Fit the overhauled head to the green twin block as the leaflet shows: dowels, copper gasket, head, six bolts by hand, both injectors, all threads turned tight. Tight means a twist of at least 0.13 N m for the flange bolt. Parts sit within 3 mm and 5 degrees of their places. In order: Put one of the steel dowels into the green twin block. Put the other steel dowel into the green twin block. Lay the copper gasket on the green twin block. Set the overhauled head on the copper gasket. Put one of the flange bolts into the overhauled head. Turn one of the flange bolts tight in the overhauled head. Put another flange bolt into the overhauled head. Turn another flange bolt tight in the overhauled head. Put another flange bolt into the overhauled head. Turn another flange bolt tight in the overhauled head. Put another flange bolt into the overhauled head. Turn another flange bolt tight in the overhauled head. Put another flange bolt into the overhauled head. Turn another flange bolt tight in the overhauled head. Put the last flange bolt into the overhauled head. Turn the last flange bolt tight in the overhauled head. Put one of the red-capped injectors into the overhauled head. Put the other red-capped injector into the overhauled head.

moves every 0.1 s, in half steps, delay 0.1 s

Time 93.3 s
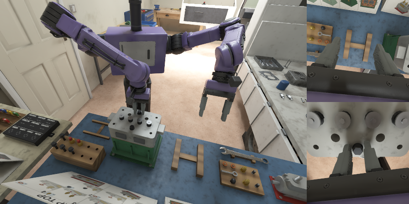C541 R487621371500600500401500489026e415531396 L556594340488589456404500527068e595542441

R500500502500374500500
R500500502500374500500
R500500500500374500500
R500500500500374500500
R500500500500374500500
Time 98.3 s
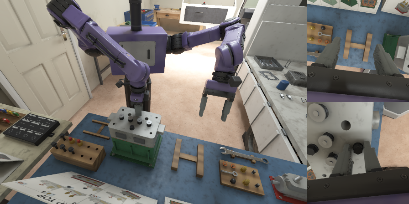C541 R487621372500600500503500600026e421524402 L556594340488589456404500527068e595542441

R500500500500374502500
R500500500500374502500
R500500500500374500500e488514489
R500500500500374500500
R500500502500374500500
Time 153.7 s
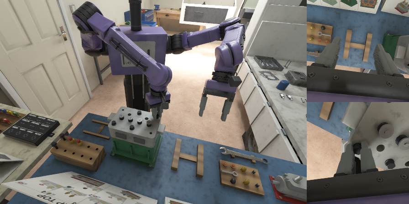C541 R508621366501600500403501476016e442529403 L556594340488589456404500527068e595542441

R500504500500622502500
R500502500502622500500e502500500
R500502500500622500500e502500502
R500502500500622500500e498502498
R500502500500622500500e500502498
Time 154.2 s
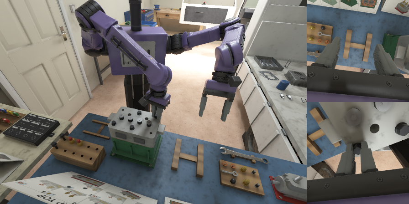C541 R508621366500600500425501566016e442528404 L556594340488589456404500527068e595542441

R500502500500622500500
R500502500500622500500e500502498
R500502500500622500500
R500502500500622500500
R500502500500614500500
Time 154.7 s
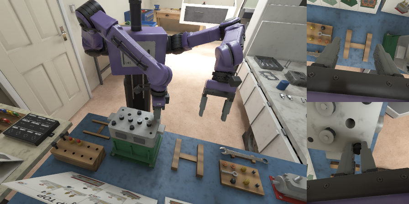C541 R508621366500600500512500599016e443528405 L556594340488589456404500527068e595542441

R500502500500578500500
R500502500500532500510
R500502500500466500500
R500500500500414500500
R498500500500384500500
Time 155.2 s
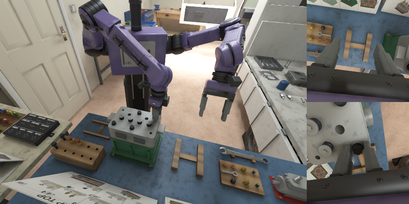C541 R508621366500600500522500597026e444528405 L556594340488589456404500527068e595542441

R498500500500376500500
R500500500500374500500e481514479
R500500500500374500500
R500500500500374500500
R500500500500374500500
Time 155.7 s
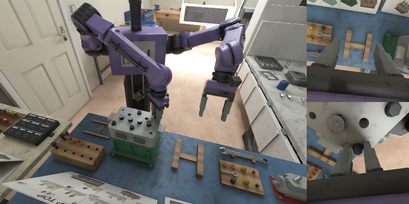C541 R508621366500600500430500571026e439531400 L556594340488589456404500527068e595542441

R500500500500374500500e487514485
R500500500500374500500
R500500500500374500500
R500498502500374500500
R500500500500374500500
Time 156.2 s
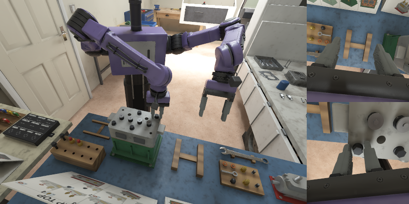C541 R508621366500600500402500479026e435535396 L556594340488589456404500527068e595542441

R500500500500374500500e492510492
R500500500500374500500
R500500500500374500500
R500500500500374500500
R498500500500374500500
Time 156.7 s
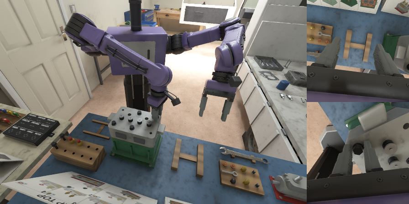C541 R508621366500600500466500406026e433538394 L556594340488589456404500527068e595542441

R498500500500374500500e496506496
R500500500500374500500
R500500500500374500500
R500498500500374500500
R500500500500374500500
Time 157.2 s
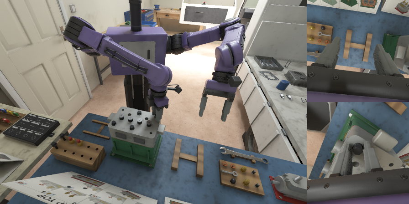C541 R507621366500600500561500421026e432540392 L556594340488589456404500527068e595542441

R500500500500374500500
R500500500500374500500
R500500502500382502500e500502498
R500500502500420500500
R500500500500462500500
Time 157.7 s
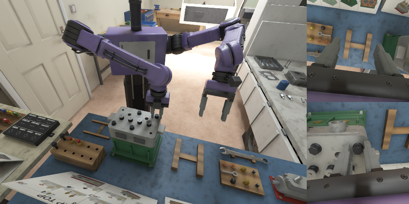C541 R507621366500600500600500501026e431542391 L556594340488589456404500527068e595542441

R500500500
hold
hold
R500498500500544500474
R500498500500590500500
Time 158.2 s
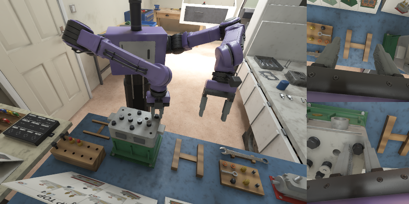C541 R508621366500600500600500499017e431542391 L556594340488589456404500527068e595542441

R500498500500620500500
R500498500500626500500e508490508
R500498500500626500500
R500498500500626500500
R500498500500626500500
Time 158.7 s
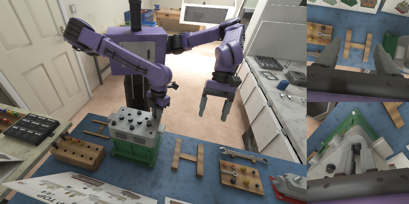C541 R508621366500600500554500416016e432540393 L556594340488589456404500527068e595542441

R500498500500626500500
R500498500500626500500e508486508
R500498500500626500500
R500498500500626500500
R500498500500626500500
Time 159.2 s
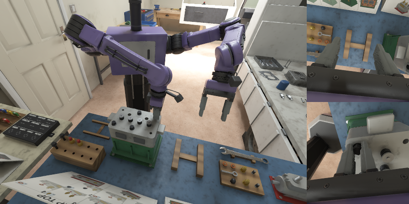C541 R508621366500600500468500405016e433538394 L556594340488589456404500527068e595542441

R500498500500626500500e507486512
R500498500500626500500
R500498500500626500500
R500498500500626500500
R500498500500626500500e511482514
